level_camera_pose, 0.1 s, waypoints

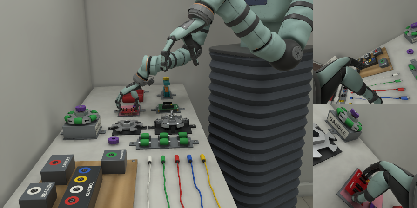R -127 382 1193, 0 100 0, -100 0 -2, 57, tips 12 4 104, 18 74 105, 3 74 105. L 57 128 755, 0 100 0, 86 0 51, 81, tips 13 10 103, 18 -89 104, 3 -90 105. Base. Camera 409, -1 29 96, 100 3 0
R468596548500600500400500498057t500500500i500500500m500500500 L514532439500600500586500551081t500500500i500500500m500500500 B500500500

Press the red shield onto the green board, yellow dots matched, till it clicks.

R468596548500600500400500498056 B500500501
